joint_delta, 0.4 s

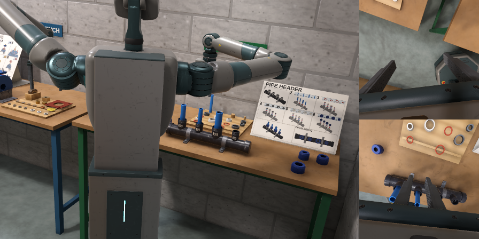R joints 95 63 -83 120 -81 99 -101, 501 -339 215, -1 1 -100, -36 -93 0, 32. L joints -41 131 21 101 118 -60 26, 569 448 179, 0 0 -100, 0 -100 0, 128. Torso joints 678. Base. Camera -1213 -61 717, 93 -9 -35, -6 -99 8

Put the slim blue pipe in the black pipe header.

R489423491269446501353500 L500499500500500500500500 B500500500
